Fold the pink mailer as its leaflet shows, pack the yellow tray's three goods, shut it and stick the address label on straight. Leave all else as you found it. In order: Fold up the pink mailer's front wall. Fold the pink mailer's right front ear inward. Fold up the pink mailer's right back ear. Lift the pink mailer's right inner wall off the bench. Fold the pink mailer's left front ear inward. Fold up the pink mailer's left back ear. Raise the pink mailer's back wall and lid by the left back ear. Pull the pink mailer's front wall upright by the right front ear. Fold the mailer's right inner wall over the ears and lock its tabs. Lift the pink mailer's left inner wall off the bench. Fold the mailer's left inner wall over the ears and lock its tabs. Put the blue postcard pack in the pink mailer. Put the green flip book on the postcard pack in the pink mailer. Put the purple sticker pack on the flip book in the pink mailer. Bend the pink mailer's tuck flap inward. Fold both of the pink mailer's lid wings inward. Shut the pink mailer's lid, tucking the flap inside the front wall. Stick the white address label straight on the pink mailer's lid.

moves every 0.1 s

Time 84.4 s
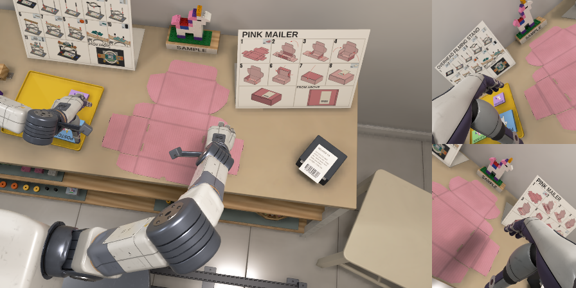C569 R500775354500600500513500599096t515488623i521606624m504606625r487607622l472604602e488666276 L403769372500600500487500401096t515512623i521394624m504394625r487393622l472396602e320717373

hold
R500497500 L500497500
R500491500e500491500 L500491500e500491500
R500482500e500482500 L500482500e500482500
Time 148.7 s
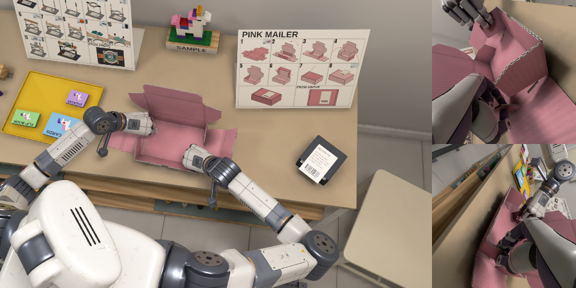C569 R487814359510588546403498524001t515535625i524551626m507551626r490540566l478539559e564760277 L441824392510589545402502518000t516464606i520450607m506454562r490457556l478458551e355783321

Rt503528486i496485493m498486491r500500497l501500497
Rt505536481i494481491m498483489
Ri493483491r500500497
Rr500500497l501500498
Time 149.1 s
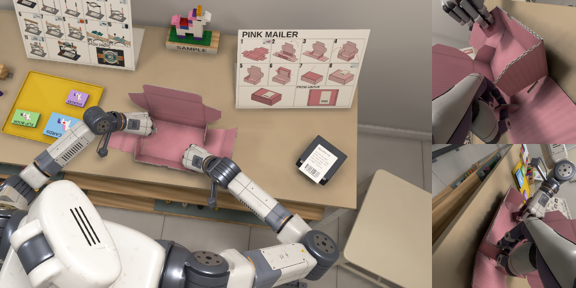C569 R487814359509588546403498524000t515537623i525549625m506549624r490540563l479539556e564760277 L441824392510589545402502518000t516464606i520450607m506454562r490457556l478458551e355783320

Ri494483491l500500498
Rr500500497l500500498
Ri495482491l500500498
Rr500501497l500501498
hold
R500502501
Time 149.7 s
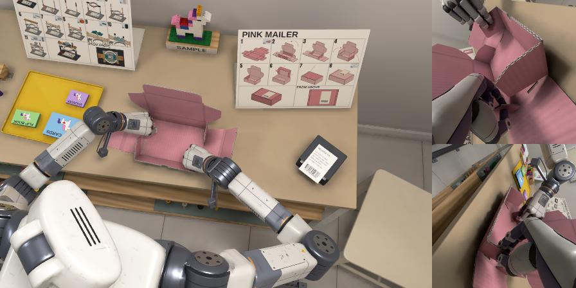C569 R487814359509588546403498524000t515537623i523549625m506549624r490540558l479540553e564760277 L441824392510589545402502518000t516464606i520450607m506454562r490457556l478458551e355783320

R500502503499500500500r500501499l500501499
R502503508495500501500
R503503514491500502500
R503504516487500502500r499501499l500501499
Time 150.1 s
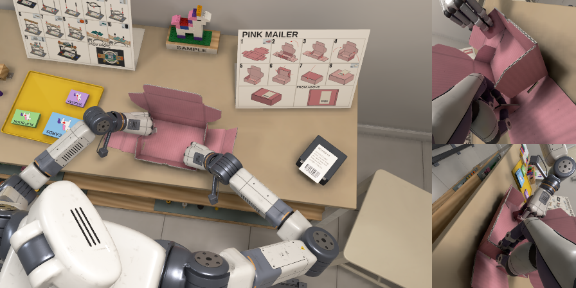C569 R487815361508591540403498524000t515537623i523549625m506549625r490541557l478541552e563759280 L441824392510589545402502518000t516464606i520450607m506454562r490457556l478458551e355783321

R503505516485500503500e495493527 L499509501500500500500
R502506515483500504500 L499510500505500499500
R502507514483500504500 L498511500511500498500
R501508513483500503500 L498512500514500497500
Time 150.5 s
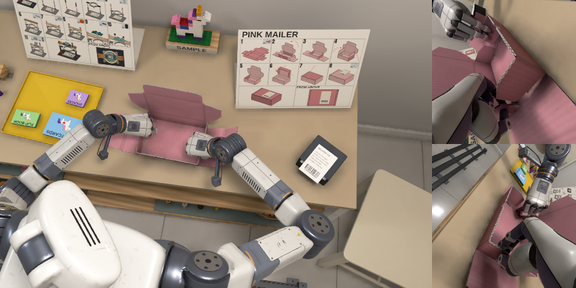C569 R488817365503598519403499524000t514537623i523549625m506549625r490542556l478542551e561757291 L441824392511584552402502518000t517464606i520450607m506454562r490457556l478458551e354784318

R501508512484500503500 L497513499516500497500
R501507509489500502500 L497514499516500497500
L497515499516500497500t504479487i504517487
L497516499515500497500
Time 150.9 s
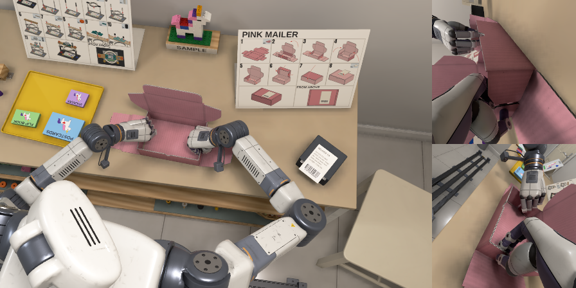C569 R488818367500600503403499524000t514537623i523549625m506550625r490542556l478542551e557757297 L441824392516569570402503519000t516464606i519450607m506454562r490457556l478458551e351785310

L498515500514499498500
L498517500509498501500
L498519501504496503500
L498520501
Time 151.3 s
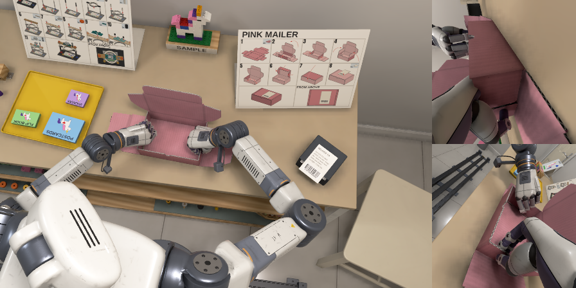C569 R488818367500600504403499524000t514537623i523549625m506550625r490542556l478542551e557757297 L441824393514558580401502517000t516464606i520450607m506454561r490457556l478458551e352788304

R500503502i495483491m498482488r500501499 L498519501500498502500
L498519501
hold
hold
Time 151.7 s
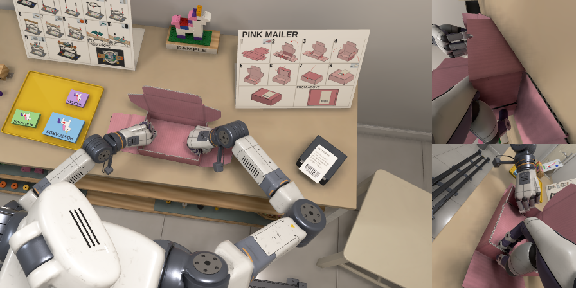C569 R488818367500600504403499524000t514537623i524548625m507549625r490543556l478542551e557758297 L441824392513559580401501515000t515464606i520450607m506454561r490457556l478458551e354789303

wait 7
Rt504526488i496488494m498486491
Rt501510497i499496498m499495497
Rt500499500i500501500m500501500
Rt500497500i499503500m501503500
Rt500496500i500505500m500505500
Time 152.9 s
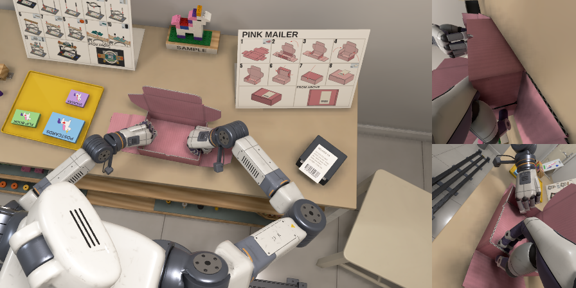C569 R488818367501600504403500524002t514534624i524551625m507552625r490543556l478542551e557758297 L441824392513559580401501515000t515464606i520450607m506454561r490457556l478458551e354789303

Rt501484500i500520500m501519500r500498504l501498503
Rt501480500i500521500m500519499r500499504l500499503
Rt500487500i500519500m500518500r500498507l500499504
Rt500496500i499510500l500499502
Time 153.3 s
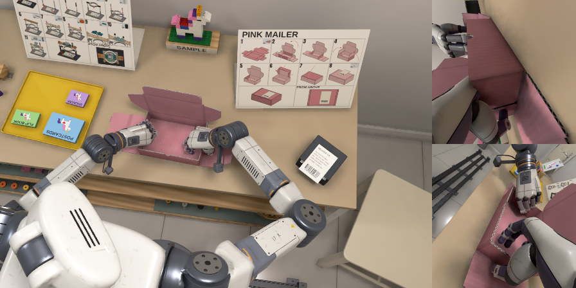C569 R488818367501600504403500524041t515517624i525573625m507573625r490541561l478541555e557758297 L441824392513559580401501515000t515464606i520450607m506454561r490457556l478458551e354789303

Rr500500504l501498504
Rr500500502
Rr500500502l501499503
Rr500500502
Rl500500502
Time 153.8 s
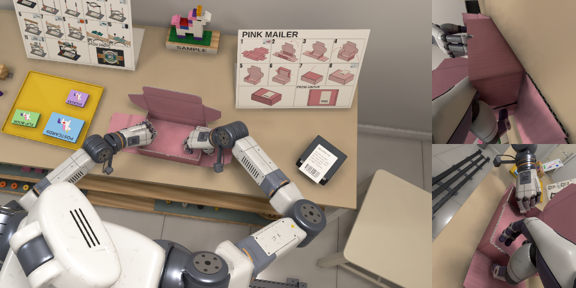C569 R488818367501600504403500524042t515518624i524575625m507575625r490540566l479539559e557758297 L441824392513559580401501515000t515464606i520450607m506454561r490457556l478458551e354789303

R500499503r500500501
R501484503501500501500
R501468503502500502500
R502458503502500502500
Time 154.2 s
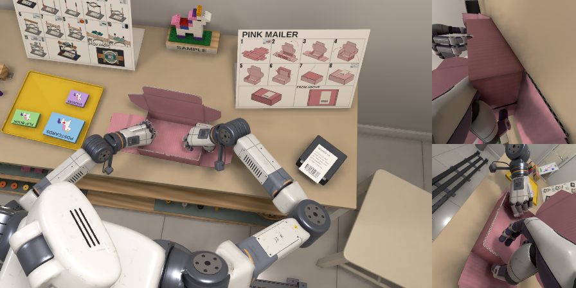C569 R488810367499600506403498524042t515518624i524575625m507575625r490540566l478539560e559755296 L441824392513559580401501515000t515464606i520450607m506454561r490457556l478458551e354789303

R504460503502500503500
R522475502501499506500
R541493499500498509500
R555504497499498511500
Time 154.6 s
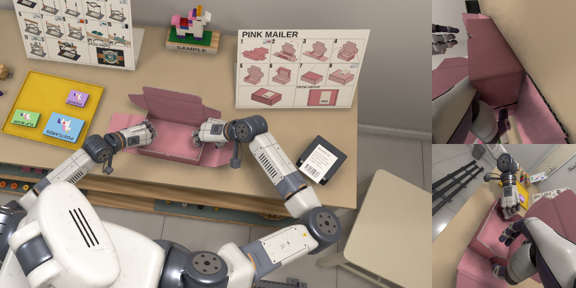C569 R498800367490599508403488522042t515518624i524575625m507575625r490540566l478539560e564751291 L441824392513559580401501515000t515464606i520450607m506454561r490457556l478458551e354789303

R556505496500499511500
R555505496500499511500e510495478
R554505497500498511500e507496484
R554505498499498511500e503499491
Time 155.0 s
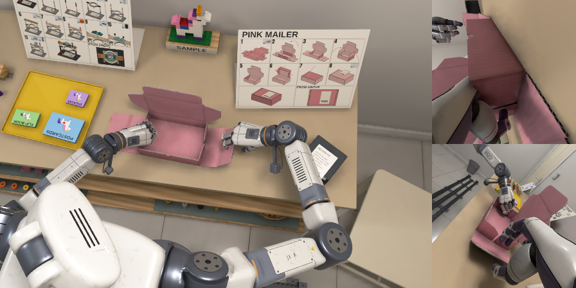C569 R520802364474596508406473520042t515518624i524575625m507575625r490540566l478539560e569749282 L441824392513559580401501515000t515464606i520450607m506454561r490457556l478458551e354788303

R551505497499498511500e501502495
R533504499500499507500e500501499
hold
hold
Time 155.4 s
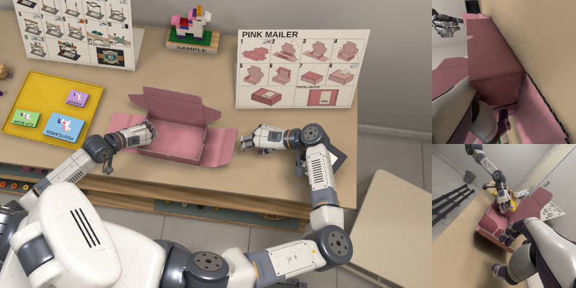C569 R531802363466594508408465519042t515518624i524575625m507575625r490540566l478539560e569750280 L441824392513559580401501515000t515464606i520450607m506454561r490457556l478458551e354788303

R499502503
R500502503499500500500
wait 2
R500501503
hold
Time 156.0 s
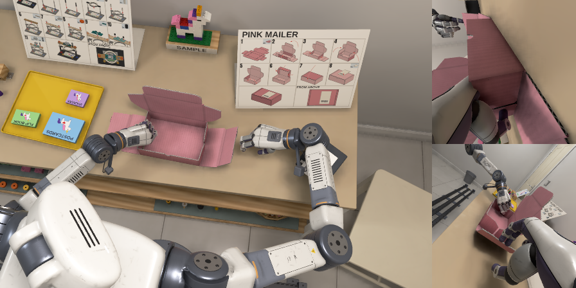C569 R531802363466594507408465519042t515518624i524575625m507575625r490540566l478539560e569750281 L441824392513559580401501515000t515464606i520450607m506454560r490457556l478458551e354788303

hold
hold
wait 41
R500504503
R500518505
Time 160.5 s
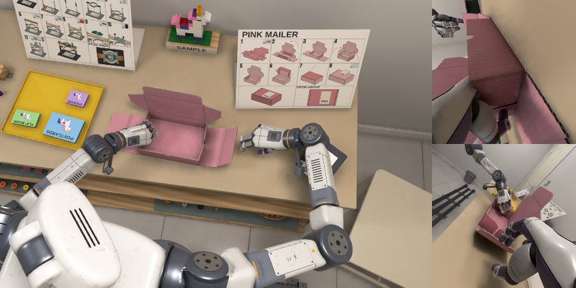C569 R531802363466594507408465519042t515518624i524575625m507575625r490540566l478539560e569750281 L441824393513559580401501515000t515464606i520450607m506454560r490457556l478458551e354788303

R501533507
R500541507499499500500
R499539507500499500500
R490524508501499504500
